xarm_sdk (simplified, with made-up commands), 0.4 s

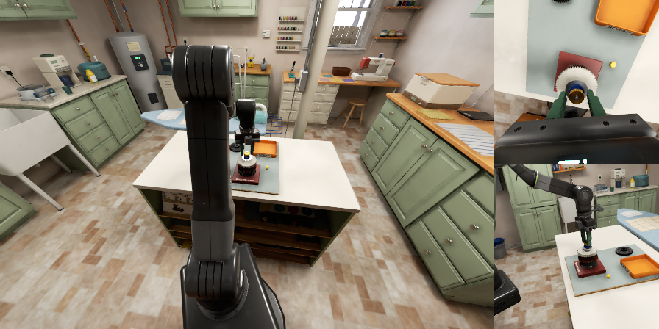R 512 -251 168, 0 0 -100, -17 -99 0, 39. Camera -90 -30 669, 70 -26 -67, -35 -94 0
arm.set_servo_cartesian([512.5, -251.1, 167.7, -179.8, 0.1, -9.6])
arm.set_gripper_position(300)

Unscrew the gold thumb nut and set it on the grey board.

arm.set_servo_cartesian([512.9, -250.6, 167.8, -179.8, 0.1, -9.5])
arm.set_gripper_position(27)
